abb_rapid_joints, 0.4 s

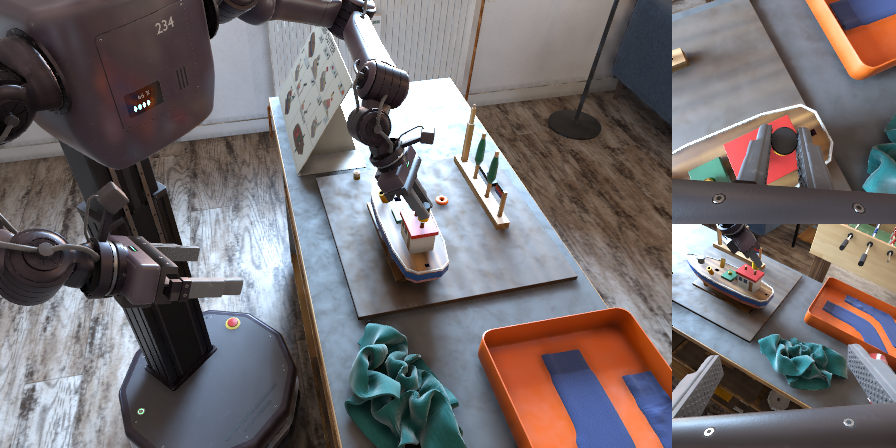R joints -14 64 27 133 -65 19 -136, 406 -177 402, 34 79 -52, 94 -21 28, 110. L joints 32 64 -48 119 -64 -55 -43, 486 287 208, 54 18 -82, 31 -95 0, 21. Torso joints 845. Base. Camera 827 -464 945, -43 58 -69, 81 59 -1
T_ROB_R: MoveAbsJ [-13.9,63.7,27.0,132.6,-64.5,19.4,-136.3], vmax, fine, tool0;
T_ROB_R: g_MoveTo 110.0;
T_ROB_L: MoveAbsJ [32.3,63.7,-48.1,119.1,-64.3,-54.9,-42.8], vmax, fine, tool0;
T_ROB_L: g_MoveTo 20.6;
Set_torso [845.4];
Set_base [0.0,0.0,0.0];

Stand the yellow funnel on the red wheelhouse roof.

T_ROB_L: MoveAbsJ [31.7,64.0,-48.7,118.9,-62.0,-55.2,-44.4], vmax, fine, tool0;
T_ROB_L: g_MoveTo 0.5;
Set_base [0.0,-0.1,0.0];
